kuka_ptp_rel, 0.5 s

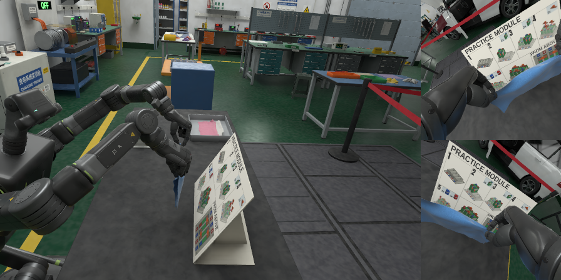R joints 134 24 -83 72 84 -85 52, 658 -91 1026, -1 13 -99, 100 -1 -1, 0, tips 17 41 123, 17 56 125, 7 45 63, -10 44 55, -22 42 50. L joints 142 29 -97 75 96 -75 51, 655 111 1028, 0 -18 -98, -100 0 0, 0, tips 16 -38 124, 17 -51 123, 7 -45 63, -10 -43 56, -22 -42 51. Torso joints 101. Base. Camera 690 -829 1513, 8 90 -44, 100 -5 8

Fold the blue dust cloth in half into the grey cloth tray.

R: PTP_REL {A1 0.03, A2 0.04, A3 0.01, A4 0.09, A5 0.00, A6 -0.02, A7 0.05}
L: PTP_REL {A1 0.05, A2 0.03, A3 0.00, A4 0.08, A5 0.00, A6 -0.01, A7 0.05}
SET_base({forward 13.0, left 100.8, turn_left 0.51})
